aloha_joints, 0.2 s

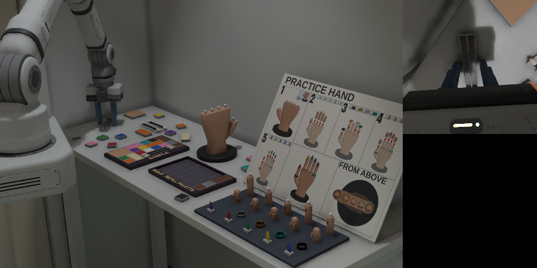R joints -58 55 91 0 34 -6, 370 502 18, 0 1 -100, 90 -44 0, 37. Torso joints 522. Base. Camera -34 -1532 737, 31 88 -35, 94 -35 -4
[-1.016, 0.966, 1.584, 0.008, 0.586, -0.106, 0.34, 0.522, 0.000, 0.000, 0.000]

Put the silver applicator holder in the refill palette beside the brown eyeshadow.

[-1.016, 0.967, 1.584, 0.008, 0.586, -0.106, 0.23, 0.522, 0.000, 0.000, 0.000]
